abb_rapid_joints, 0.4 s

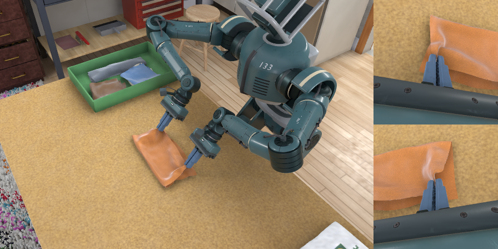R joints 97 38 -114 131 -142 76 102, 449 -115 44, 67 3 -74, 6 -100 1, 3. L joints 97 33 -113 128 -140 80 106, 449 101 43, 66 1 -75, 0 -100 -1, 3. Torso joints 280. Base. Camera 871 787 999, -37 -62 -69, -86 51 1
T_ROB_R: MoveAbsJ [96.7,38.2,-113.9,130.7,-142.5,76.4,101.7], vmax, fine, tool0;
T_ROB_R: g_MoveTo 2.8;
T_ROB_L: MoveAbsJ [96.6,33.2,-113.0,128.5,-139.7,80.0,106.3], vmax, fine, tool0;
T_ROB_L: g_MoveTo 2.6;
Set_torso [279.6];
Set_base [0.0,0.0,0.0];

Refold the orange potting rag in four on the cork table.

T_ROB_R: MoveAbsJ [95.4,38.8,-114.9,132.4,-145.4,77.5,103.2], vmax, fine, tool0;
T_ROB_R: g_MoveTo 4.4;
T_ROB_L: MoveAbsJ [95.0,32.5,-114.0,129.9,-142.9,81.4,108.4], vmax, fine, tool0;
T_ROB_L: g_MoveTo 4.2;
Set_base [0.0,0.1,0.0];
